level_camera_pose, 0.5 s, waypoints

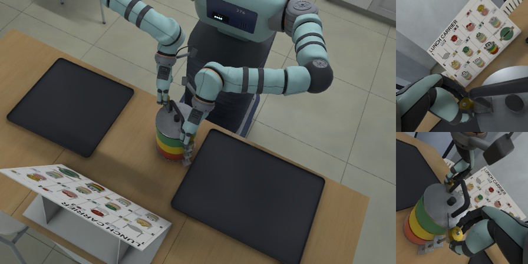R -30 942 660, 0 100 -1, -22 -1 -98, 24, tips 13 22 104, 21 60 105, 6 57 105. L 48 940 517, 0 100 -1, 41 1 91, 23, tips 12 -21 105, 20 -57 105, 6 -58 106. Base. Camera 1125, 7 87 49, 100 -8 0
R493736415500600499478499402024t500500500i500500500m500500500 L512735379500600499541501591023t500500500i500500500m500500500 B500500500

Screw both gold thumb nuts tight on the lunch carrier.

R493736415500600500481500402003t502523492i498489498m499489496 L512735379500600500552500585004t503476492i498511497m499513495
